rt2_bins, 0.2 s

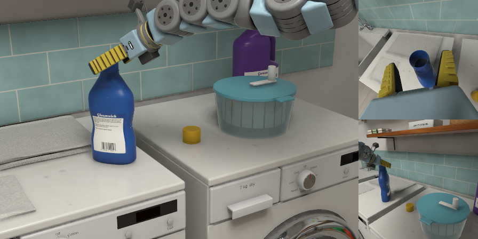R 414 312 247, 73 43 -53, 51 -86 0, 92. Base. Camera -712 782 537, 81 -48 -34, -51 -86 -1

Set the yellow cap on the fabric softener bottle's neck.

0 113 115 126 123 135 128 0 128 128 128
